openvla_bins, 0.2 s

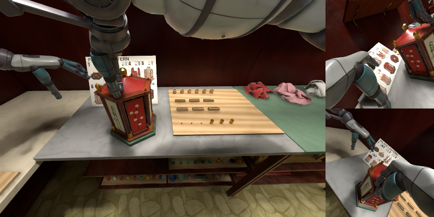R -143 -57 333, -2 77 63, -37 -59 71, 3, tips 22 45 153, 34 69 154, 8 70 154. L -408 -105 491, 24 57 79, -65 70 -31, 119, tips 22 14 152, 30 -130 154, 6 -130 154. Base. Head -1 39. Camera 431, 0 -78 -63

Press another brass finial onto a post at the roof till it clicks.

128 130 130 128 128 128 0 127 120 131 129 132 130 128 132 130 128 128 128 128 128 128 255 128 128 128 128 128 128 128 128 128 128 128 128 128 128
